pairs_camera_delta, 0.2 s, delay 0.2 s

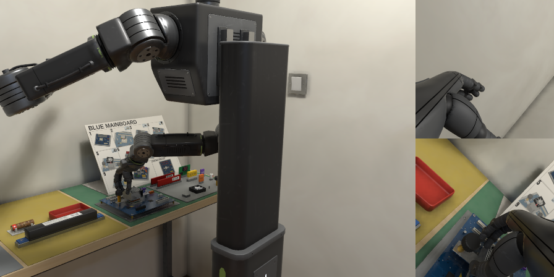R -297 184 1316, -2 98 20, -75 -15 65, 27, tips 13 20 104, 20 61 105, 5 58 105, -9 34 55, -18 33 50. L -447 -255 1290, 74 -29 61, 67 42 -61, 81, tips 13 10 103, 18 -89 104, 3 -89 105, -11 -90 102, -24 -88 86. Base. Camera 1330, 2 -98 -21

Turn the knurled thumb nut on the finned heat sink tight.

R: position x=-34 y=+2 z=-13 rotation rx=+0.0 ry=+0.2 rz=-0.1 grip=-1 thumb thumb_x=+0 thumb_y=+1 thumb_z=+0 index index_x=+0 index_y=-3 index_z=+0 middle middle_x=+0 middle_y=+1 middle_z=+0 ring ring_x=+0 ring_y=+0 ring_z=-1 little little_x=-1 little_y=+0 little_z=-1 | L: position x=+0 y=+0 z=+0
